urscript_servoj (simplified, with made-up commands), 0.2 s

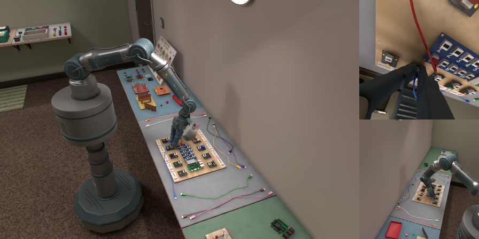R joints 58 67 78 -24 54 151, 263 -523 44, -43 6 -90, -19 -98 3, 7. Torso joints 308. Base. Camera -499 -1428 1063, 54 60 -58, 73 -68 -3
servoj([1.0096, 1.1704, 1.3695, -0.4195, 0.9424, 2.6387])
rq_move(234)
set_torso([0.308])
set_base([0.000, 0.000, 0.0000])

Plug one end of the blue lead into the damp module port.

servoj([1.0011, 1.1881, 1.3838, -0.4645, 0.9104, 2.6983])
rq_move(235)
set_base([0.000, 0.000, -0.0001])
